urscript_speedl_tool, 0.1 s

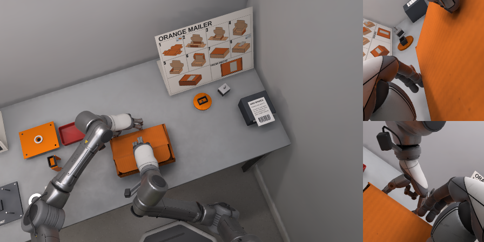R -148 1155 252, -7 97 25, -28 -26 92, 49, tips 13 19 134, 26 84 135, 7 84 135, -11 44 71. L -224 1255 372, 0 100 0, -91 0 -41, 88, tips 10 1 133, 26 -104 135, 7 -103 135, -11 -44 71. Base. Camera 2099, 0 95 32, 100 0 0

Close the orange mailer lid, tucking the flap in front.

speedl(in_tool([0.000, -0.021, 0.076, -0.01, 0.04, 0.02]), a=5) # right
rq_move(128) # right
set_thumb([0.000, 0.000, 0.000]) # right
set_index([-0.003, -0.012, 0.002]) # right
set_middle([0.000, -0.011, 0.000]) # right
set_ring([0.000, 0.000, 0.000]) # right
speedl(in_tool([0.000, 0.000, 0.000, 0.00, 0.00, 0.00]), a=5) # left
rq_move(36) # left
set_thumb([0.000, 0.000, 0.000]) # left
set_index([0.000, 0.000, 0.000]) # left
set_middle([0.000, 0.000, 0.000]) # left
set_ring([0.000, 0.000, 0.000]) # left
set_base([0.000, 0.000, 0.00])
